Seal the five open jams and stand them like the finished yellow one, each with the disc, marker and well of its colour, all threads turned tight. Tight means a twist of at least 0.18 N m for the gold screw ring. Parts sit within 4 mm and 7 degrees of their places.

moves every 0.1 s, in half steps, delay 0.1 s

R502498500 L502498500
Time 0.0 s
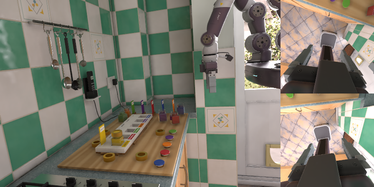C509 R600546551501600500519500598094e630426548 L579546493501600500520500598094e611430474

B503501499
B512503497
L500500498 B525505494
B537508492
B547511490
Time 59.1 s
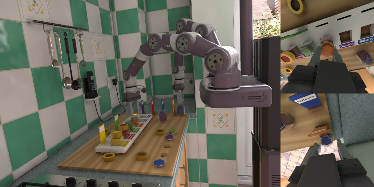C509 R562584607500600500535500594062e574460592 L483581548500600500569500572041e525485509

R499530496 L499518498
R499542496 L500514500
R501544496 L501510497
R501538496 L503506497501500502513
R501524497
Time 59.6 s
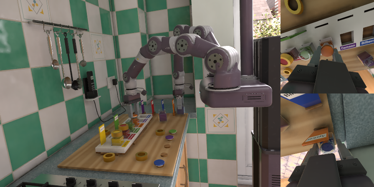C509 R562594607500600500535500594062e570469597 L482584548500600500569500572049e525487509

R501510497
R501502497500500500500
L501496496
hold
R501496497500500500460
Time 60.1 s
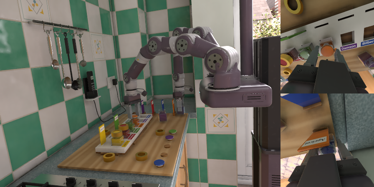C509 R562596607500600500535500594062e570470597 L482585548500600499569501572054e525488510

R501498497500500500460
R502498499500500500490
R502498499500500500490
R501498497500500500490
R501498497
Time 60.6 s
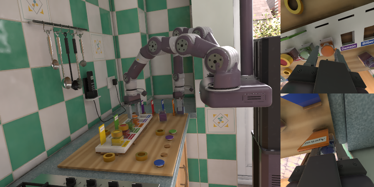C509 R562596607500600500535500594049e570470597 L482585548500600499569501572054e525488510

hold
hold
R501488497 L503488497
R501476497 L505478496
R501448497 L516474491
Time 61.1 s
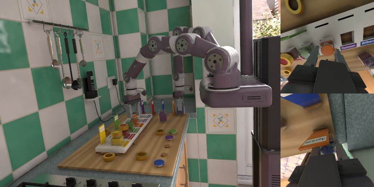C509 R562594607500600499535500594049e570468596 L483583548500600499569501572054e525486509

R501420497 L530478482500498500500
R501404497 L553486468500496500500
R501402497 L572494457500494500500
R499404498 L590498447500494500500
R495416497 L599502442499492498503
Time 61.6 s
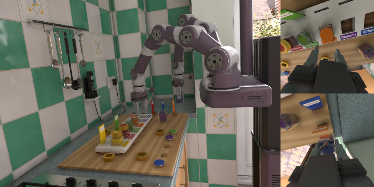C509 R562573607500600500535500594049e577453587 L495580541499600499567501575054e530475507

R477444493 L604510440499492498500
R454470488 L604522440500492500500
R424488481501498502500 L601542441501492497500
R401496474501496502500 L594556446501492497500
R385500471 L575558454499494498500
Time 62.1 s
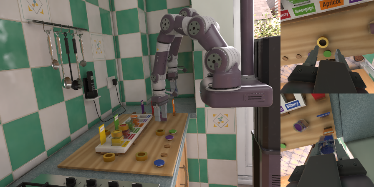C509 R550563604501600500534500594049e577446578 L523587526499600500561500579057e541466504

R377504467499496503500 L558552464499496498500
R375520466499496503500 L537534477
R375538466499496503500 L520516489
R377558467501496504500 L508506493
R384572469501496504500
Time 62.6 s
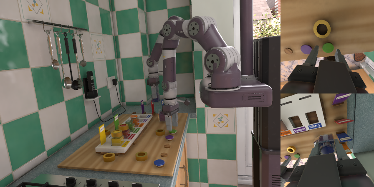C509 R514571595501600500531500595049e553461575 L534597520500600500559500581057e544472508

R403572473
R427560478
R455538485499498504500
R480518492 L504498499
R494504496
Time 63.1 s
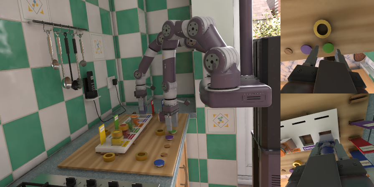C509 R496585590500600499529500596049e541477574 L534597520500600500559500581057e544472508

hold
hold
hold
R499506496501500497500 L502506499
R499514496 L503516501500498500500
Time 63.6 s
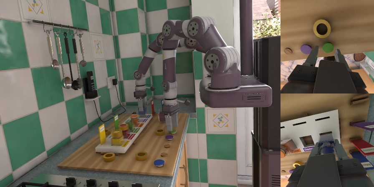C509 R496586590500600500529500596049e540478573 L534598520500600500559500581057e544472508

R499516496 L503522501
R499514498 L503522501
R501518497 L501516497501500502500
R501520497 L501508497501500502460
R501516497 L501502497500500500460
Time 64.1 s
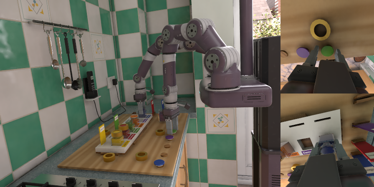C509 R495591590501600500529500596049e539482574 L534603520500600500558500581057e543476510

R501510497 L501498497500500500460
R501504497 L501498497500500500490
L501498497500500500490
L501500497500500500490
hold
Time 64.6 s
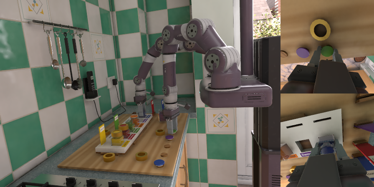C509 R495594590501600500529500596049e538484574 L534603520500600499558501581041e543477510

hold
hold
R501500497500500500513 L499488498
R501498497 L492474501
R501490497 L472446503
R501476497 L447420505
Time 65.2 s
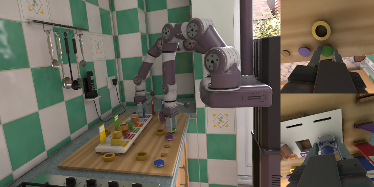C509 R495594590501600500529500596062e538484574 L533599521500600499558500581041e543475509

R503458497 L416414507
R505448496500498500500 L390420511
R515458493500494500500 L376446514
R530478488500490500500 L370474516
R555492482500482500500 L370492516
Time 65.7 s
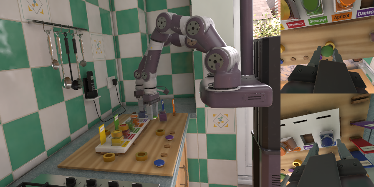C509 R499584588500600500525500597062e542474573 L503581524501600500558500581041e533466499

R578496474500474500500 L374496514501498504500
R596496466500470500500 L394496510
R601496462500468500500 L418496506
R588498467499472498500 L451498504
R570498475501478497500 L475500502
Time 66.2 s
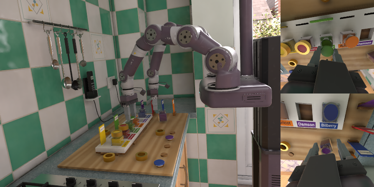C509 R521583581499600500500500600062e551464570 L478581527500600500558500582041e521477498

R543500484501486497500 L490500501
R520500491500492500500
R509500495
hold
hold
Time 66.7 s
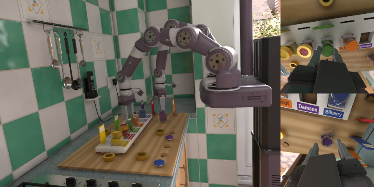C509 R527584579500600500492500600062e553462569 L476581527500600500558500582041e521478498

R502508499 L503506497499500498500
R502520499499500498500 L504516499
R502532499 L502518499499500498500
R501540497 L500514500
R501542497 L502508499
